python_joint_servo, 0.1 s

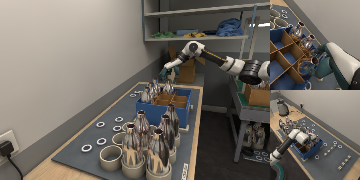R joints 35 61 75 65 -74 -16, 508 -609 1102, 11 0 -99, 99 4 11, 44, tips 15 18 124, 24 76 126, 6 76 125, -10 40 66, -22 38 59. Torso joints 405. Base. Camera 607 330 1409, 11 -93 -36, -99 -9 -5
arm.servo_j([0.603, 1.066, 1.316, 1.141, -1.298, -0.271])
arm.gripper.move(0.044)
arm.move_thumb(0.015, 0.018, 0.124)
arm.move_index(0.024, 0.076, 0.126)
arm.move_middle(0.006, 0.076, 0.125)
arm.move_ring(-0.010, 0.040, 0.066)
arm.move_little(-0.022, 0.038, 0.059)
torso.move(0.405)
base.move(0.000, 0.000, 0.000)

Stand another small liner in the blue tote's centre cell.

arm.servo_j([0.652, 1.066, 1.323, 1.127, -1.348, -0.261])
arm.gripper.move(0.046)
arm.move_thumb(0.015, 0.017, 0.124)
arm.move_index(0.024, 0.077, 0.126)
arm.move_middle(0.006, 0.078, 0.125)
arm.move_little(-0.021, 0.038, 0.059)
